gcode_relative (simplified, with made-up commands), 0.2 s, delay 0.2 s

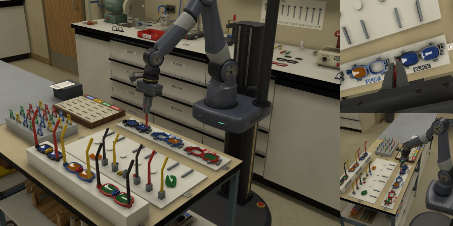R 452 -115 109, 21 0 -98, -1 -100 0, 4. Base. Camera 1452 892 730, -69 -60 -41, -66 75 1

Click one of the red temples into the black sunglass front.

G91 G1 X0.0 Y0.0 Z-4.8 A0.0 B0.0 C0.0 S0.0
